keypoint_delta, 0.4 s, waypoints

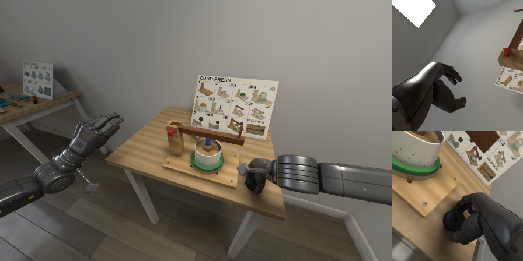R 211 434 276, 1 100 0, 13 0 99, 52, tips 15 12 125, 24 80 125, 6 78 126, -10 40 66, -21 39 60. L -275 248 383, 36 -1 93, -50 84 21, 38, tips 14 -20 124, 24 -73 125, 6 -73 125, -10 -40 66, -22 -39 60. Base. Head 2 26. Camera 451, 0 59 81, 100 1 0

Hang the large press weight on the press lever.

R501492500501500518495500482t501523497i499488499m500490497r500500496l501501496 L500501500498503500502495498t500501500i500499500m500500500r500500499l501500500 B500500500
